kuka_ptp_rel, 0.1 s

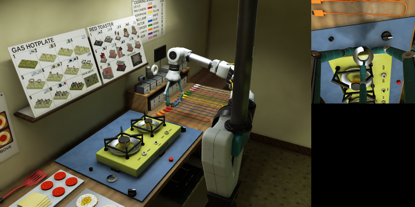R joints 97 75 -84 75 -83 99 38, 516 -499 164, 1 16 -99, -80 60 9, 42, tips 0 -28 199, 24 14 199, -24 13 199. Torso joints 342. Base. Camera -216 832 914, 48 -76 -44, -85 -53 -1

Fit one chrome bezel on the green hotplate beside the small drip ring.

PTP_REL {A1 0.65, A2 0.02, A3 -0.55, A4 4.53, A5 -0.33, A6 -0.19, A7 5.55}
GRIP(27.5)
SET_index({index_x 1.4, index_y -1.3, index_z 1.1})
